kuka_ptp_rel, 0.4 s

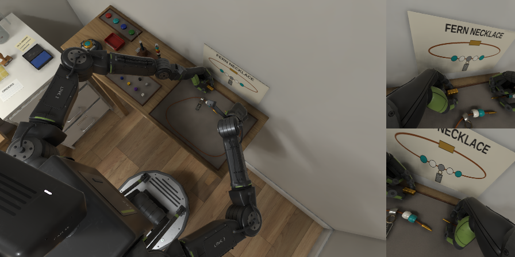R joints 57 25 -61 87 34 -68 65, 605 -69 900, 3 27 -96, 99 -11 0, 6, tips 18 32 106, 18 62 108, 6 43 74, -10 40 66, -21 39 60. L joints 84 34 -110 75 101 -9 49, 637 74 918, 1 -72 -70, -100 -1 -1, 12, tips 15 -29 124, 17 -69 126, 6 -43 74, -10 -40 66, -22 -39 59. Torso joints 443. Base. Camera 243 -186 1795, 23 20 -95, 65 -76 -1

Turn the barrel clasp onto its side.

R: PTP_REL {A1 0.03, A2 -0.07, A3 -0.01, A4 -0.16, A5 0.03, A6 0.05, A7 -0.06}
R: GRIP(6.7)
R: SET_thumb({thumb_x 0.2, thumb_y -1.2, thumb_z 0.8})
L: PTP_REL {A1 -1.67, A2 -0.39, A3 3.61, A4 -2.12, A5 2.26, A6 -2.48, A7 -4.17}
L: GRIP(0.0)
L: SET_thumb({thumb_x 0.3, thumb_y -6.9, thumb_z -1.5})
L: SET_index({index_x -3.2, index_y -14.6, index_z 6.7})
L: SET_middle({middle_x 0.0, middle_y -0.1, middle_z -2.0})
L: SET_ring({ring_x 0.0, ring_y 0.0, ring_z -2.1})
L: SET_little({little_x 0.1, little_y 0.0, little_z -1.3})
